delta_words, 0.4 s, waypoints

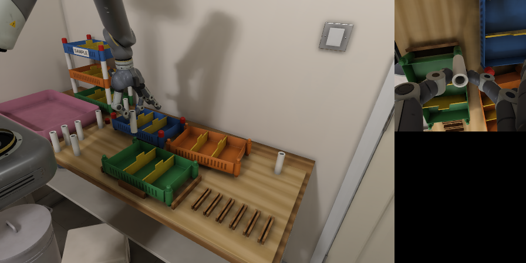R -236 417 863, 4 100 4, 67 -5 74, 20, tips 0 -24 175, 30 106 171, 0 19 177, -30 103 174. Camera 1422, 1 50 87, 100 -3 0

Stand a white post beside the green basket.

R down 24 tipaway 1 close 15t500509497i500502499m500486495r500506496
